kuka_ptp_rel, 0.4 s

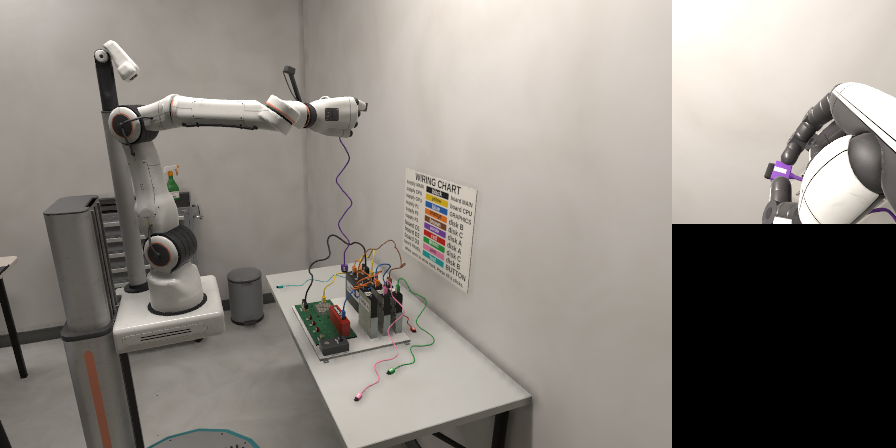R joints 32 -16 108 71 66 -20, 599 -20 782, 48 88 -4, 88 -48 -1, 7, tips 24 46 154, 25 85 156, 9 64 89, -14 61 79, -31 60 72. Torso joints 591. Base. Camera 121 -1241 814, 33 90 -29, 94 -35 -1

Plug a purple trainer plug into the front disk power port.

PTP_REL {A1 11.43, A2 -0.02, A3 4.06, A4 -1.97, A5 6.84, A6 -7.18}
GRIP(0.0)
